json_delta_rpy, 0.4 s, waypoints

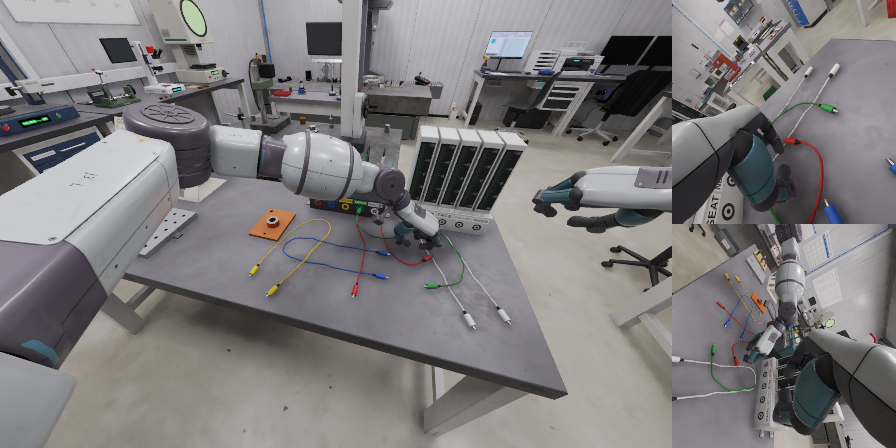R 655 -304 263, 53 2 -85, 26 95 18, 9, tips 24 37 133, 26 79 135, 8 54 93. L 748 -85 29, 17 -3 -98, 0 100 -3, 10, tips 25 -36 133, 26 -80 135, 9 -54 89. Base. Camera 216 22 535, 73 20 -65, 26 -96 0

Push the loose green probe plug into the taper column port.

{"right": {"position": {"x": 0.2, "y": -0.1, "z": -0.2}, "thumb": {"thumb_x": 0.1, "thumb_y": 0.1, "thumb_z": 0.6}, "index": {"index_x": 0.2, "index_y": -0.3, "index_z": 0.5}, "middle": {"middle_x": -0.2, "middle_y": -0.2, "middle_z": -0.5}}, "left": {"position": {"x": 0.6, "y": -1.1, "z": 1.0}, "rotation": {"roll": 0.0, "pitch": 0.1, "yaw": 0.0}, "thumb": {"thumb_x": -0.2, "thumb_y": -0.3, "thumb_z": 0.0}, "index": {"index_x": -0.1, "index_y": 0.2, "index_z": 0.0}, "middle": {"middle_x": 0.0, "middle_y": -0.3, "middle_z": 3.5}}, "base": {"forward": -0.1, "left": 0.0, "turn_left": 0.0}}
